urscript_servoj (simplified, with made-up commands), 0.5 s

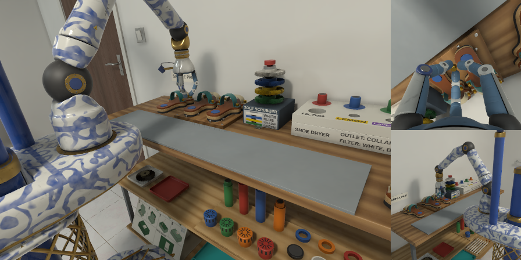R joints 4 30 13 101 -9 50 -10, 524 50 123, 0 0 -100, 92 40 0, 12, tips 0 -15 147, 11 6 145, -13 7 146. Torso joints 541. Base. Camera -159 -640 370, 66 64 -40, 66 -74 -10
servoj([0.0692, 0.5251, 0.2313, 1.7613, -0.1540, 0.8751, -0.1749])
rq_move(233)
set_thumb([0.000, -0.015, 0.147])
set_index([0.011, 0.006, 0.145])
set_middle([-0.013, 0.007, 0.146])
set_torso([0.541])
set_base([0.000, 0.000, 0.0000])

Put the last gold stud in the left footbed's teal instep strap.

servoj([-0.0437, 0.8245, 0.2375, 1.2486, -0.1958, 1.0866, -0.1967])
rq_move(240)
set_thumb([0.000, -0.013, 0.145])
set_middle([-0.012, 0.005, 0.145])
